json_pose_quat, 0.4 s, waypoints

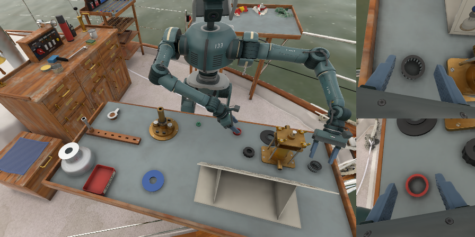R 376 219 946, -11 66 -75, 99 17 1, 63. L 495 591 961, 65 -12 -75, -18 -98 0, 63. Base. Camera 1048 118 1724, -63 -21 -75, -26 96 -5
{"right": {"position": [0.376, 0.219, 0.946], "rotation": [0.270, -0.601, -0.716, -0.231], "gripper": 0.063}, "left": {"position": [0.495, 0.591, 0.961], "rotation": [0.030, 0.931, -0.086, 0.354], "gripper": 0.063}, "base": [0.000, 0.000, 0.000]}

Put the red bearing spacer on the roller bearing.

{"right": {"position": [0.373, 0.230, 0.913]}}
